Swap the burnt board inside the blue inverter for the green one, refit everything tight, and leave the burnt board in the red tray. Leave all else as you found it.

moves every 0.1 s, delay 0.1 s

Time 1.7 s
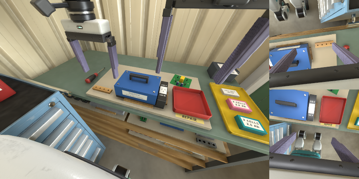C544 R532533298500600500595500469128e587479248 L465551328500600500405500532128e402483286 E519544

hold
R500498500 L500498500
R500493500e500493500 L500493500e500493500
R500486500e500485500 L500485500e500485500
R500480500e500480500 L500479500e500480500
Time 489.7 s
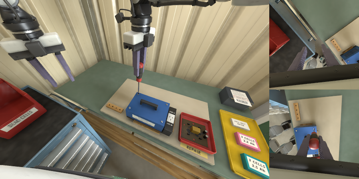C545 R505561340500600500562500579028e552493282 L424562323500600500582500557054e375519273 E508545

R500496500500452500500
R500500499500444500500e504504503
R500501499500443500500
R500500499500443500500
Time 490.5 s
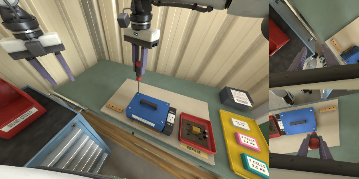C545 R505560339500600500420500560028e556498285 L424562323500600500582500557054e375519273 E508545

R500500499500443500500
R501500500500443500500
R501500500500443500500
R501499500500443500500e502503502
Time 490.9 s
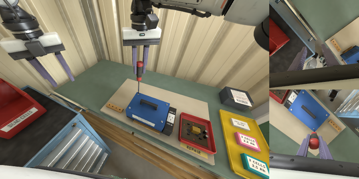C545 R505560339500600500403500477028e557501286 L424562323500600500582500557054e375519273 E508545

R500500500499443500500
R500500501499443500500
R500500501500443500500
R501500500500443501500
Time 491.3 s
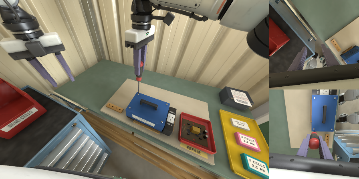C545 R505560340500600500455500411028e558503287 L424562323500600500582500557054e375519273 E508545

R500500500500443501500
R500500501500443500500
R500500501500442499500
R499500501500442500500
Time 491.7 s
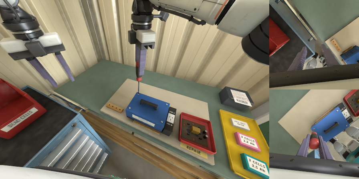C545 R505560340500600500540500408028e559506289 L424562323500600500582500557054e375519273 E508545

R499501500500447500500
R500505500500467500500
R500508500
R500506500
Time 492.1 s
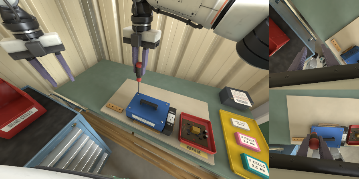C545 R505561340500600500586500449028e559509290 L424562323500600500582500557054e375519273 E508545

R500505500
Re501498499
hold
hold
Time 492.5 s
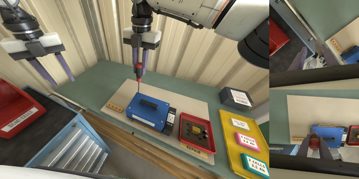C545 R505561340500600500586500449028e559508290 L424562323500600500582500557054e375519273 E508545

hold
R500505500499523499500
R500505500499546499500
R501504499500553500500
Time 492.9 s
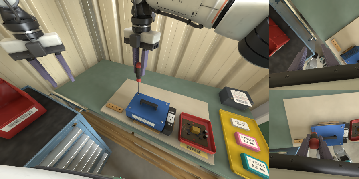C545 R505562340500600500572500431028e559508289 L424562323500600500582500557054e375519273 E508545

R501504499500554500500
R500504500500555500500
R500504500499555500500
R500504499500555500500
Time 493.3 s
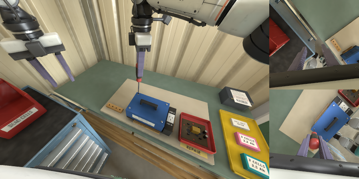C545 R505562340500600500499500400028e559506289 L424562323500600500582500557054e375519273 E508545

R500504499500555500500
R499504500499554500500
R499504500499554500500e496493497
R499504499500555499500
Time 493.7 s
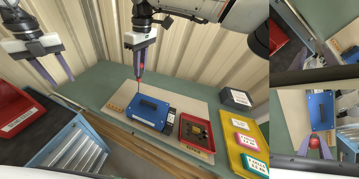C545 R505562340500600500426500433028e559504288 L424562323500600500582500557054e375519273 E508545

R499504499500555499500
R499504500500555500500
R499504501499555500500
R499504501500555500500
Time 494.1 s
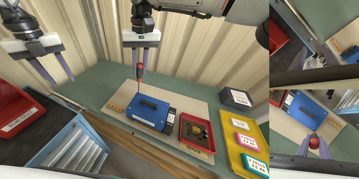C545 R505562340500600500402500519028e557500286 L424562323500600500582500557054e375519273 E508545

R499504500500555500500
R499504501500555500500
R499504501500556500500
R499504501500556500500e495492496
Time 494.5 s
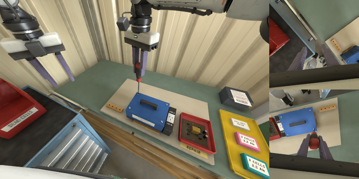C545 R504562340500600500438500578028e556499285 L424562323500600500582500557054e375519273 E508545

R500504501500552500500e495492496
R500504501500534500500e497496498
Re499500499
hold
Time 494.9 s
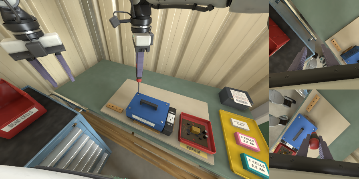C545 R504562340500600500490500600028e554496284 L424562323500600500582500557054e375519273 E508545

hold
R500503501499496500500
R500502500499490500500
R500499500500492500500
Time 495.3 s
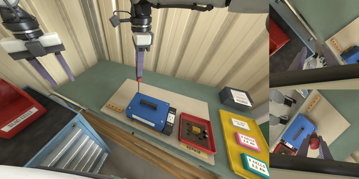C545 R504561340500600500486500599028e554496284 L424562323500600500582500557054e375519273 E508545

R500495499500496500500
R500489499500492500500
R499486497500484500500
R498491496500478500500
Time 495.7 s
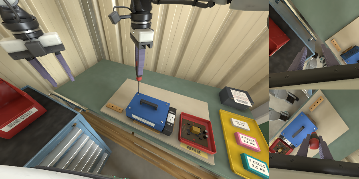C545 R504558339500600500472500596028e554496283 L424562323500600500582500557054e375519273 E508545

R498496496500474500500
R497499495500468501500
R498499494500464500500
R498499493500463500500
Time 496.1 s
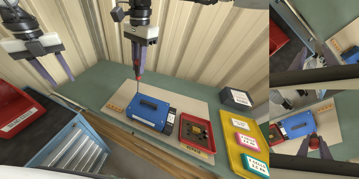C545 R503557337500600500434500575028e555495283 L424562323500600500582500557054e375519273 E508545

R497500493500462500500
R497500493500461500500
R498499493499461500500
R498499494499462500500
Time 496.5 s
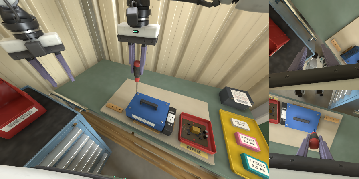C545 R502556334500600500403500525028e558496284 L424562323500600500582500557054e375519273 E508545

R497500494500462500500
R497500494500461500500
R497499493500461500500e503500500
R498499494500462501500
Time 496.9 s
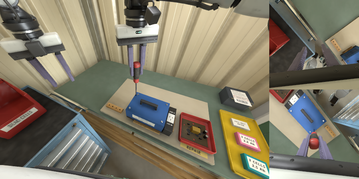C545 R501556331500600500406500466028e559498285 L424562323500600500582500557054e375519273 E508545

R498499494500462501500
R498500494499461500500
R497500494500461499500
R496499494500462500500
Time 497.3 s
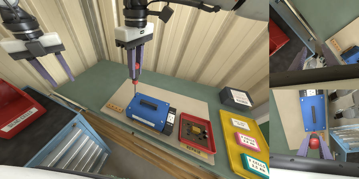C545 R500556329500600500441500419028e561499285 L424562323500600500582500557054e374519273 E508545

R497499494500462500500
R498500494499462500500
R497500494500463500500
R497499495500464500500
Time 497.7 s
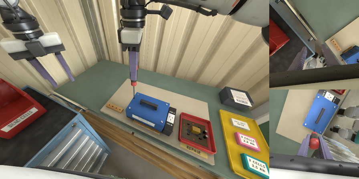C545 R499556326500600500496500400028e561501287 L424562323500600500582500557054e375519273 E508545

R497499495500466500500
R497500495499467500500
R498499495500468500500
R498499495500470500500e501500500
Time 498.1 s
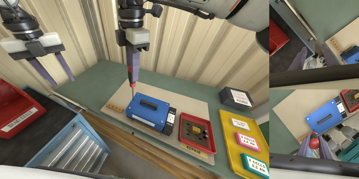C545 R497556324500600500546500411028e561503287 L424562323500600500582500557054e375519273 E508545

R497499495500470500500
R496499494500464500500
R496499493500457500500
R496499493500452500500
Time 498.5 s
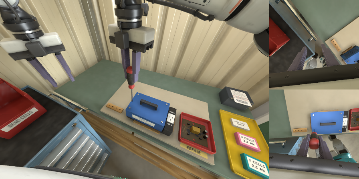C545 R496555321500600500585500447028e562504288 L424562323500600500582500557054e375519273 E508545

R496499492499449500500e498502501
R496498492499452499500e498494497
R496498493500457499500e499495497
R496498493501460500500
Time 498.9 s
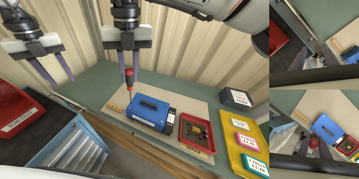C545 R494555318500600500598500518028e561505288 L424562323500600500582500557054e375519273 E508545

R496498494500464500500
R498499497500478500500
hold
hold
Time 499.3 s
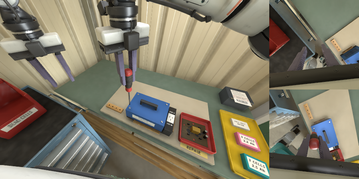C545 R493554316500600500582500557028e560505288 L424562323500600500582500557054e375519273 E508545

hold
R500505500
R500510499
R500512499
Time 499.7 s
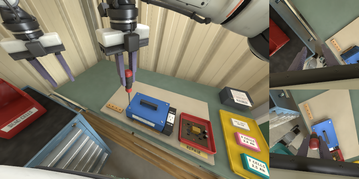C545 R493557316500600500582500557028e561507289 L424562323500600500582500557054e375519273 E508545

R500511500
R500510500
R500509500499504500500
R500505500499524500500
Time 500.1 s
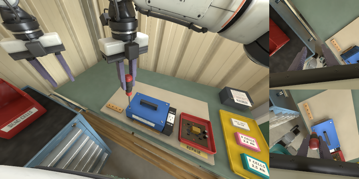C545 R493561316500600500583500556028e562508289 L424562323500600500582500557054e375519273 E508545

R501504500500546500500
R501504500500556500500e502491496
R501504500500558500500e501490496
R501504500500558500500e501490496
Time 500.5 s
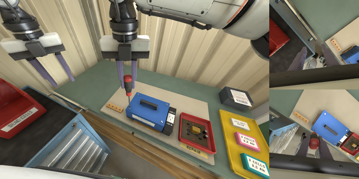C545 R493561316500600500600500491028e562506289 L424562323500600500582500557054e374519273 E508545

R501504500500558500500
R501504500499559500500
R501504500499558500500
R500504499500558500500
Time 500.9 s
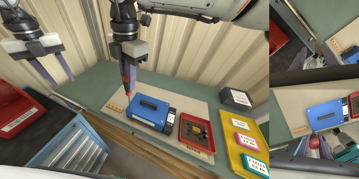C545 R493561316499600500556500417028e563502287 L424562323500600500582500557054e375519273 E508545

R500504498500558499500e498487493
R500504499500558499500e497486492
R500504499500559500500e497487492
R500504499500559500500e496487492
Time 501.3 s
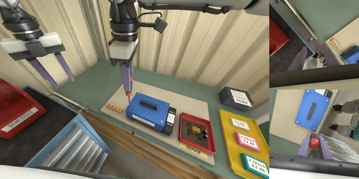C545 R494561315500600500471500404028e562496284 L424562323500600500582500557054e375519273 E508545

R499504499500558500500e495487492
R499504499499558500500e494487492
R499504499499558500500
R499504499500558499500
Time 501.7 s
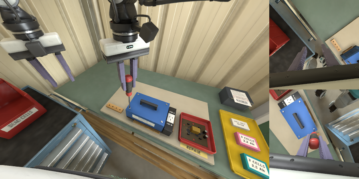C545 R493561315499600500408500462028e560490280 L424562323500600500582500557054e375519273 E508545

R498504499500558499500
R499504499500558500500
R499504500499558500500
R499504500499558500500e486487487
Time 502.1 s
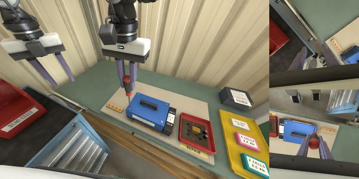C545 R493561315500600500418500557028e556484275 L424562323500600500582500557054e374519273 E508545

R499504500500558500500
R499504499500559499500
R499504500499559500500
R499504500499558500500
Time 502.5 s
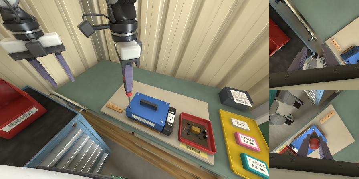C545 R493561315500600500481500598028e551479270 L424562323500600500582500557054e375519273 E508545

R499503500499553500500
R499499500500530500500
R499494499500501500500
R500493499499473500500
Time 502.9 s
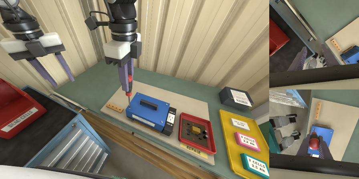C545 R493561315500600500538500593028e546476265 L424562323500600500582500557054e375519273 E508545

R500497499499453500500
R500500499500444500500
R500500500501443500500
R501500499500444500500e512509511
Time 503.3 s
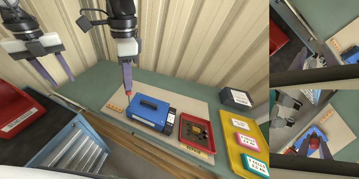C545 R493559315500600500468500595028e550479269 L424562323500600500582500557054e375519272 E508545

R501500499500444500500
R501500500500443500500
R501500500500443500500
R501500500500443500500
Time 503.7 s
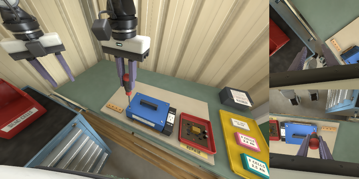C545 R493559315500600500407500536028e556484274 L424562323500600500582500557054e375519273 E508545

R501500500499443500500e508512509
R501500500499443500500
R501499501500443500500
R501500501500443501500
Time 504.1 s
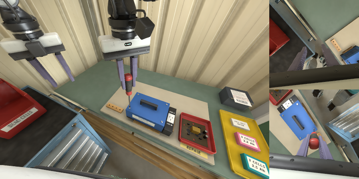C545 R493559315500600500413500452028e559489279 L424562323500600500582500557054e375519273 E508545

R500500501500443500500
R500500501500443500500
R500500500500443500500e502510506
R500500500500443500500
